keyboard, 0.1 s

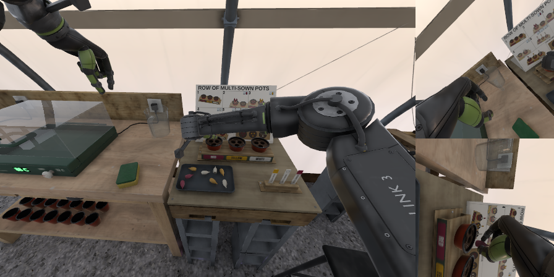R 25 341 496, 66 65 39, -50 -1 86, 1, tips 15 36 125, 16 59 126, 6 44 69, -10 41 61, -21 40 56. L -296 114 413, 0 100 0, -6 0 -100, 12, tips 15 -28 125, 15 -66 125, 6 -44 74, -10 -40 66, -22 -39 59. Base. Camera 462, 0 59 81, 100 0 0

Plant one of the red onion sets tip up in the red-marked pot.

R> d3 f2 w6 i2 q2 l2 x1
